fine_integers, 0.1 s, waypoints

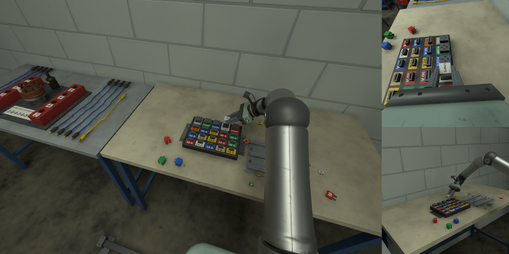R 690 173 81, 1 76 -65, 100 -1 0, 27. Base. Camera 10 173 688, 67 20 -71, 28 -96 0
68996,17274,8092,-17135,-17016,-7994,2660,0,0,0

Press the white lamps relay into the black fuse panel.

68985,17297,8120,-17146,-17007,-7999,1,-10,-48,0
